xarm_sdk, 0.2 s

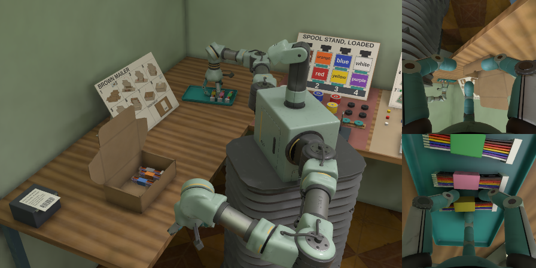R 65 -798 820, 0 0 -100, 81 59 0, 40, tips 0 -27 146, 24 14 147, -25 14 147. L 436 220 971, -1 -57 -82, 87 40 -29, 45, tips 0 31 133, 27 -15 132, -26 -15 133. Base. Camera 607 1079 1817, -20 -82 -54, -97 25 -1
right.set_servo_cartesian([64.7, -797.8, 820.2, 180.0, -0.2, 125.8])
right.set_gripper_position(237)
right.move_thumb(0.0, -27.4, 146.3)
right.move_index(24.0, 13.6, 146.6)
right.move_middle(-24.6, 14.1, 146.6)
left.set_servo_cartesian([436.1, 220.4, 970.7, -160.7, 29.7, 124.7])
left.set_gripper_position(269)
left.move_thumb(0.0, 30.5, 132.9)
left.move_index(26.6, -15.1, 132.3)
left.move_middle(-26.3, -15.0, 132.5)
base.move(0.0, 0.0, 0.0)

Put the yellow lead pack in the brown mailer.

right.set_servo_cartesian([64.5, -797.9, 820.2, 180.0, -0.2, 125.8])
right.set_gripper_position(186)
right.move_thumb(0.0, -23.4, 146.3)
right.move_index(20.1, 11.6, 146.6)
right.move_middle(-20.6, 12.1, 146.6)
left.set_servo_cartesian([435.9, 220.6, 970.6, -160.6, 29.8, 124.7])
left.set_gripper_position(270)
left.move_thumb(0.0, 31.3, 133.0)
left.move_index(26.4, -14.9, 132.2)
left.move_middle(-26.9, -15.2, 132.0)
base.move(0.0, 0.1, 0.0)
